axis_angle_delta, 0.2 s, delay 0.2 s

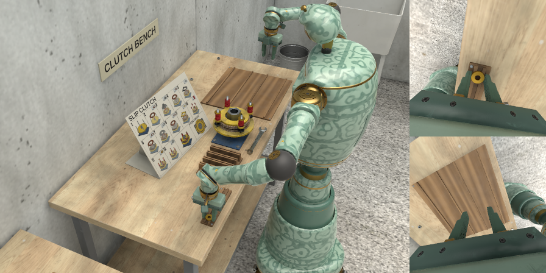R 369 -390 216, 0 0 -100, -98 20 0, 43. L 287 540 19, 0 0 -100, 100 0 0, 29. Base. Camera -143 1514 1273, 32 -70 -63, -91 -41 -1

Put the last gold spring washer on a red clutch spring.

right position: 0.0 0.0 0.0
left position: 0.0 0.0 0.9; gripper: 0.0
base: 0.0 0.0 0.0
